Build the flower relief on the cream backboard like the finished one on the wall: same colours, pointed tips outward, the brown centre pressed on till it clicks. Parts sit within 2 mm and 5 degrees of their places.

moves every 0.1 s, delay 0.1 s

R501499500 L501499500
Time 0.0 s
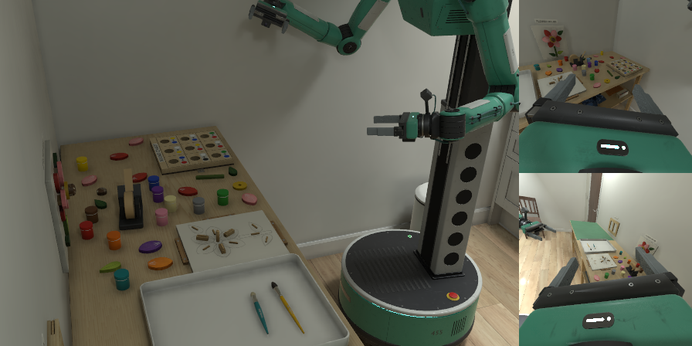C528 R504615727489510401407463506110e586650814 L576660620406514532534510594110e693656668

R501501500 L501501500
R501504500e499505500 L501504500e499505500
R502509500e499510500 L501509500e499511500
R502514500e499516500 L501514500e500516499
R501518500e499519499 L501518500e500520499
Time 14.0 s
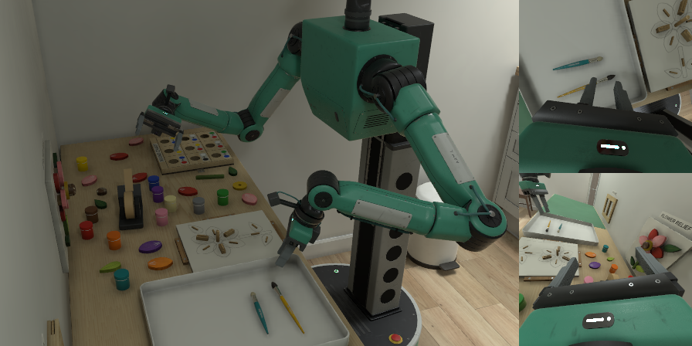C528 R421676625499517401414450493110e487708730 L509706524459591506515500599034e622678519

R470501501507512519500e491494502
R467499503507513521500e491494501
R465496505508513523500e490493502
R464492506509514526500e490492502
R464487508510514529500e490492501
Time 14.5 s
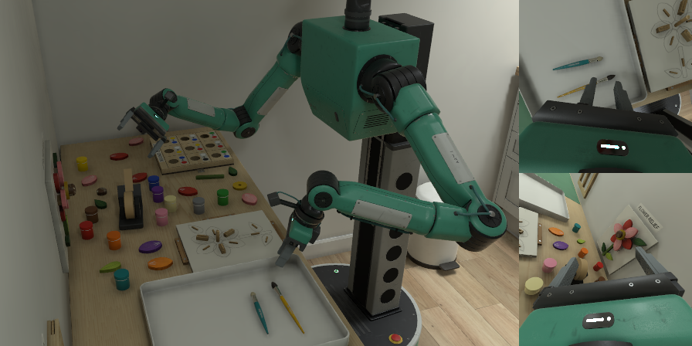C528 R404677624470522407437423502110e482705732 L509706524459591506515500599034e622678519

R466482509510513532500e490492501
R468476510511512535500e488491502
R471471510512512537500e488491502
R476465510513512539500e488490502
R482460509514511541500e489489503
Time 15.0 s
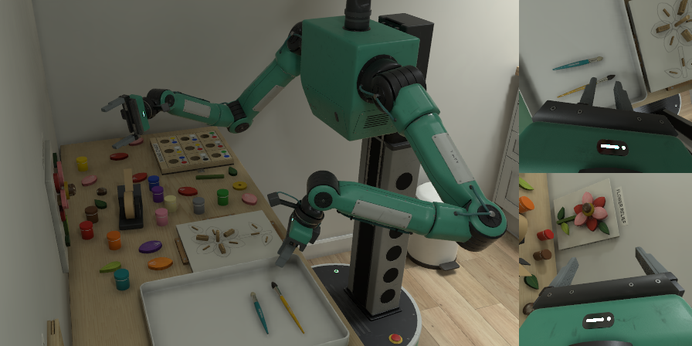C528 R386666628440509421493400494110e476700733 L509706524459591506515500599034e622678519

R489456509515510543500e489489504
R497454507516509545500e490489505
R505454505517508546500e491489507
R513457504518506547500
R522462501520505548500
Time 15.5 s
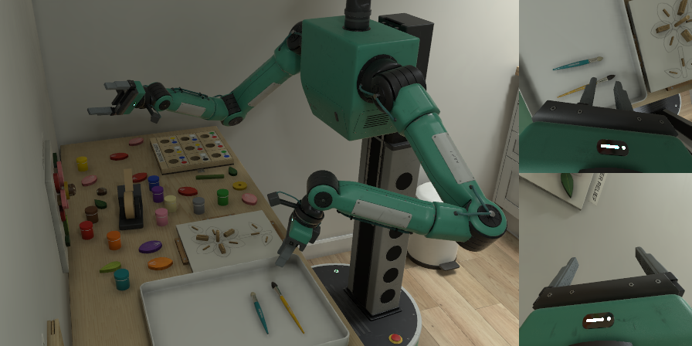C528 R381644631434474430564431466110e471694736 L509706524459591506515500599034e622678519

R528468499521504549500
R533477496522502548500e494489512
R535489494524501547500e495489513
R536501491526500546500e496489513
R535512491527498545500e497488513
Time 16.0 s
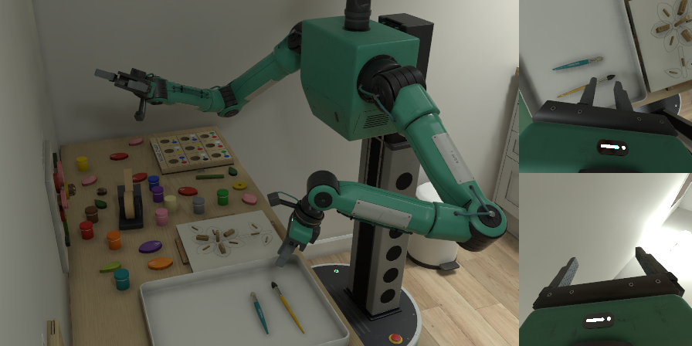C528 R396630629465455418585521452110e468688743 L509706524459591506515500599034e622679519

R532524493529497544500e497488513
R526535497530497542500e497489512
R519543501531496539500e498489512
R512548507532496536500e497488511
R505550514533496533500e498489511
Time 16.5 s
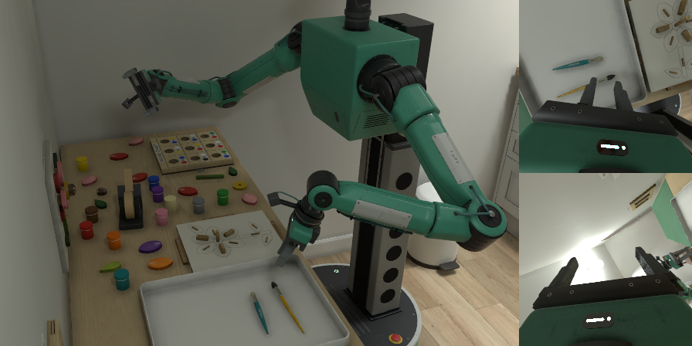C528 R411645627497488401538592488110e467682750 L509706524459591506515500599034e622678519

R499552521534496530500e498489511
R493550527533496527500e498489510
R488548533533496525500e498489510
R485543538532497522500e498490509
R483537543531498519500e499490509
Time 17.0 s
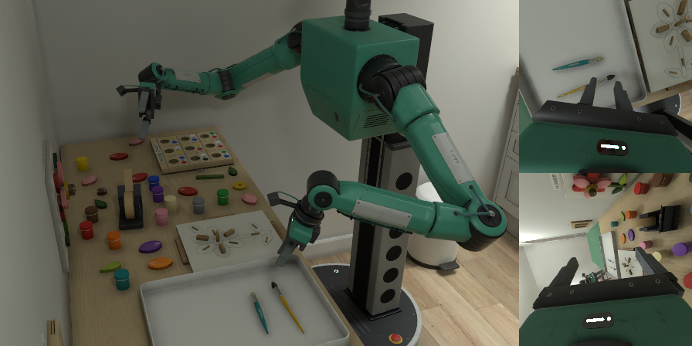C528 R408672639496545411483588545110e466677757 L509706524459591506515500599034e622678519

R482531545530499517500e499490508
R481525546528499515500e499491506
R482520546526500512500e499493505
R483514545524501510500e499493505
R485510542522501509500e499494504
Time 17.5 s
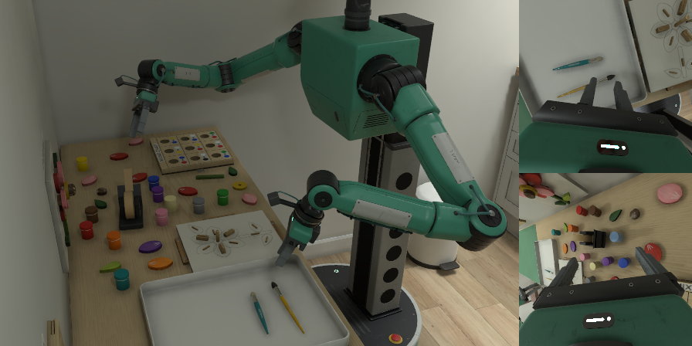C528 R398688662478580444459545579110e466672762 L509706524459591506515500599034e622678519

R487506538519501508500e500495504
R490503534517502506500e499496502
R492501529514502505500e499496502
R494500523511502504500e499496502
R496500519509501502500e499498501
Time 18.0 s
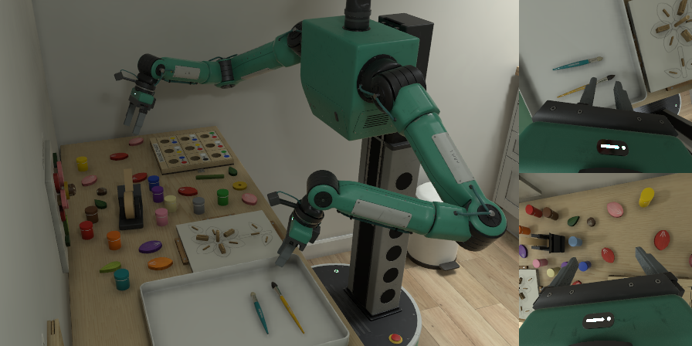C528 R390691681465590473457510590110e466669764 L509706524459591506515500599034e622678519

R497499513506501502500e499499499
R499499507503501501500
hold
hold
hold
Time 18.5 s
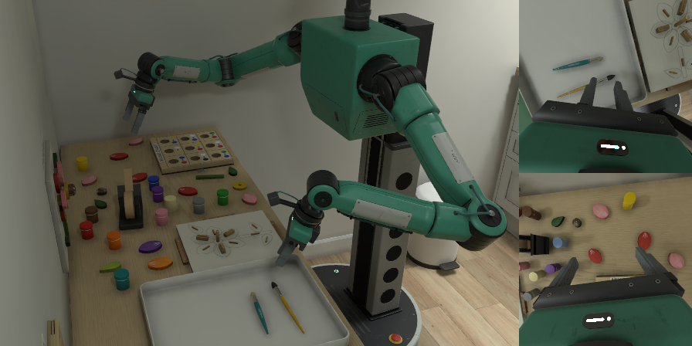C528 R388692687462591482458500591110e466668765 L509706524459591506515500599034e622678519

hold
R501499501
R502499501
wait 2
R500499501500500500460
R495503503500500500460
R489509506500500500460
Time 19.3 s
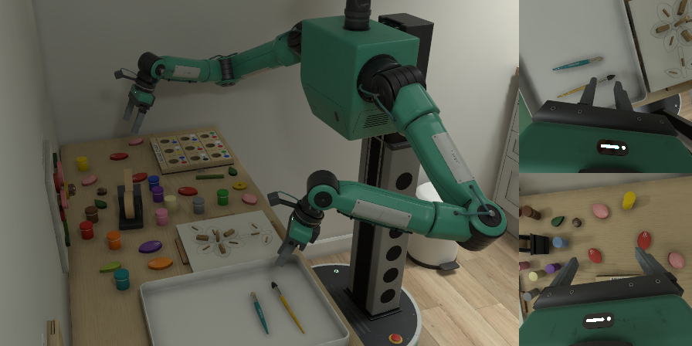C528 R388692688462591482458500591098e467668765 L509706524459591506515500599034e622678519

R479519511501502499479
R470527516501504498500
R465531518501506498500
R465532522501506498500
R468532526501506498500
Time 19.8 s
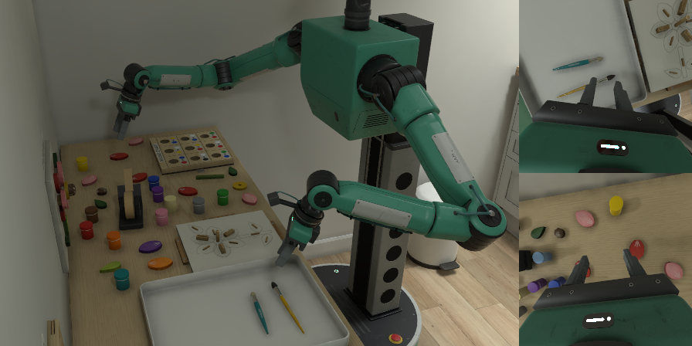C528 R374704694464592486464500593066e465670761 L509706524459591506515500599034e622678519

R475531530501506498500
R495524535501506498500
R514516538501506498500
R521511532
R518512521500502500500
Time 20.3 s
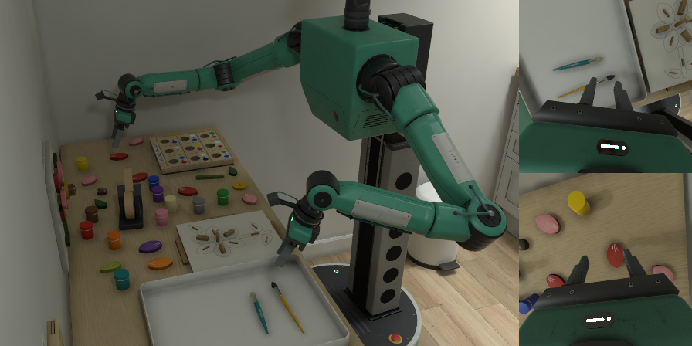C528 R369718711467594491474500596066e466671762 L509706524459591506515500599034e622678519

R510511510
R504508503
hold
hold
R502499501
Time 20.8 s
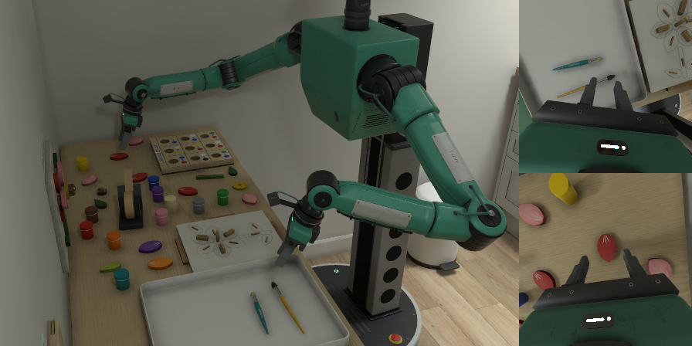C528 R372722715467594491475500597066e471672768 L509706524459591506515500599034e622678519

hold
hold
hold
R499505500
R497512500
R494519500
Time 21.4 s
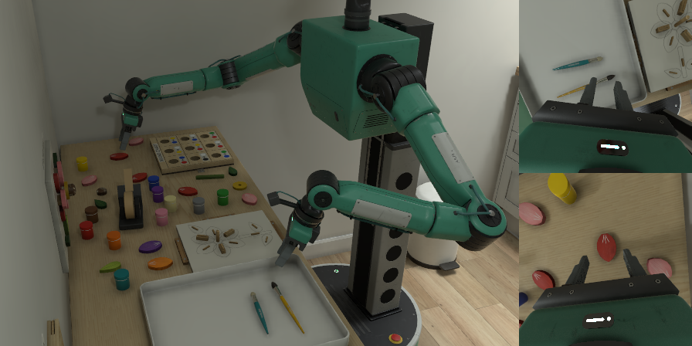C528 R372723716467594491475500597066e471672768 L509706524459591506515500599034e622678519

R493522501500501500500
R495519500
R497513500
R498507500
R499503499
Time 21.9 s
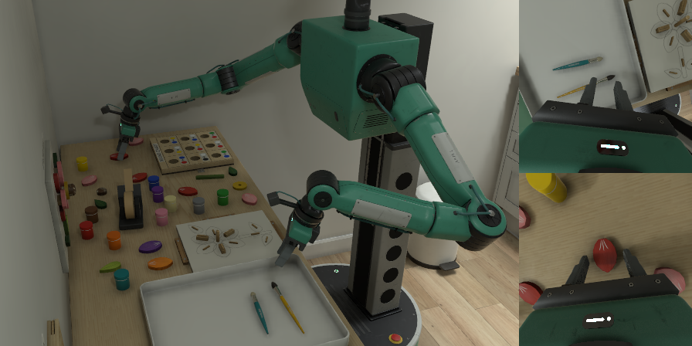C528 R369733715467594492475500597066e470675763 L509706524459591506515500599034e622678519

R500501500
R501500500
R501500500500500500460
R501500500500500500460
R501500500500500500460
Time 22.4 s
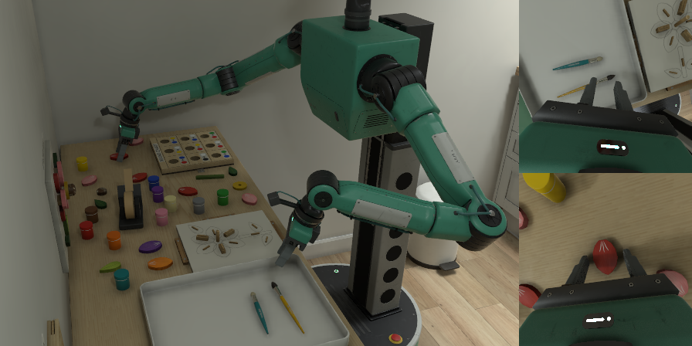C528 R369734715467594492476500597061e469676762 L509706524459591506515500599034e622678519

R501500500500500500490
R501500500500500500490
R501500500500500500490
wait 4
R501491499
R503482496
R509469488500498500500
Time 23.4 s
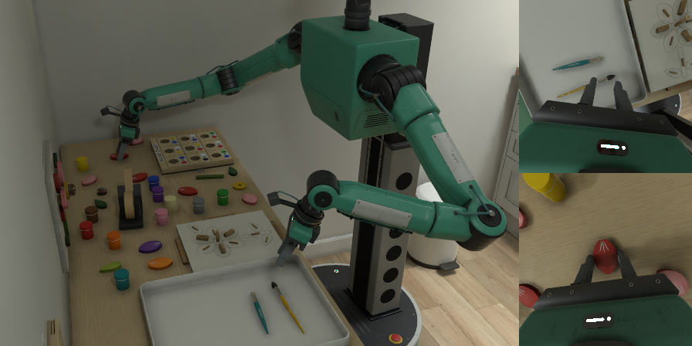C528 R369733715467594492475499597045e469675763 L509706524459591506515500599034e622678519

R517463477500495500500e500495504
R525467466500491500500
R530477458500487500500
R532486454500483500500
R532492453499481499500
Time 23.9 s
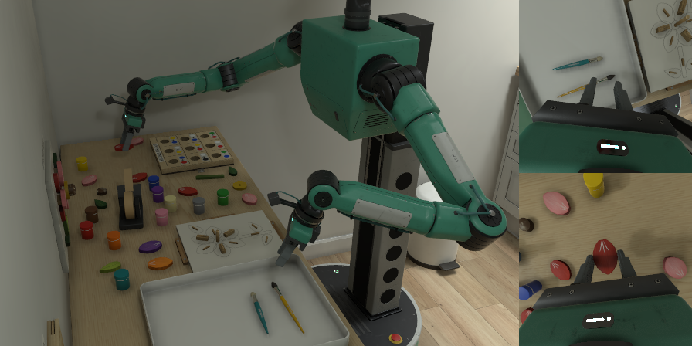C528 R379718701467594488464499593045e469673765 L509706524459591506515500599034e622678519

R533496452499481499500
R534498452500481500500
R534499452500480500500
R534499452500480500500
R534499452499481500500
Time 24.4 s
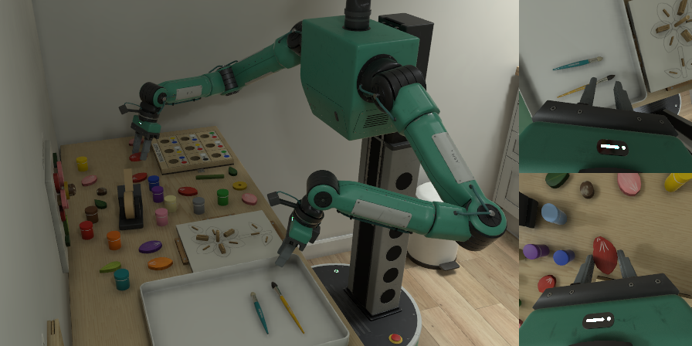C528 R397716676474594478434499575045e468676761 L509706524459591506515500599034e622678519

R534499452499481500500
R534499453500481500500
R534499454500481500500e492512473
R534499453500481500500
R535499453500481500500
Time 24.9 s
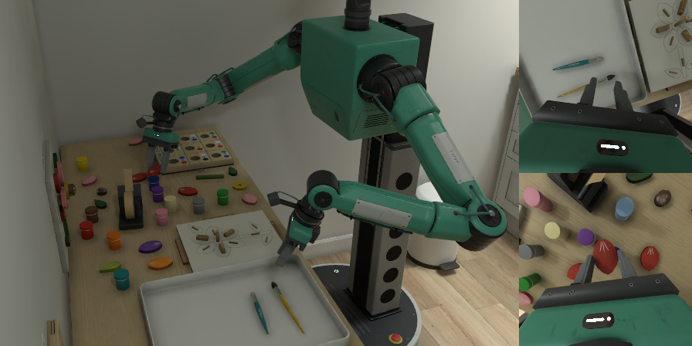C528 R416716651483594470412499547045e465681750 L509706524459591506515500599034e622678519

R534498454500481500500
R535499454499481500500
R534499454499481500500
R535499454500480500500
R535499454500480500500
